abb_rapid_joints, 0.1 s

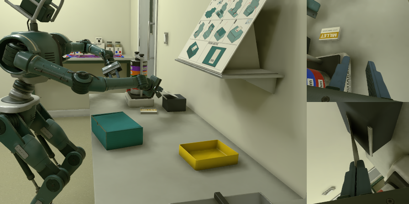R joints 67 1 -66 43 -70 31 51, 675 124 123, 42 84 -34, -43 -15 -89, 0. L joints 82 80 -90 130 -88 39 -50, 410 192 142, 39 -60 -70, -89 -7 -45, 30. Torso joints 313. Base. Camera 753 -1449 464, -7 96 -26, 100 8 2
T_ROB_R: MoveAbsJ [66.9,1.5,-65.6,43.3,-70.3,31.2,50.9], vmax, fine, tool0;
T_ROB_R: g_MoveTo 0.2;
T_ROB_L: MoveAbsJ [81.8,80.4,-90.4,129.8,-88.3,39.0,-49.8], vmax, fine, tool0;
T_ROB_L: g_MoveTo 29.9;
Set_torso [313.3];
Set_base [0.0,0.0,0.0];

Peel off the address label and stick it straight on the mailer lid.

T_ROB_R: MoveAbsJ [71.4,6.1,-70.4,52.4,-73.5,30.0,63.3], vmax, fine, tool0;
T_ROB_R: g_MoveTo 0.1;
T_ROB_L: MoveAbsJ [81.8,80.4,-90.4,129.8,-88.4,39.1,-49.8], vmax, fine, tool0;
Set_base [0.1,-0.1,0.0];
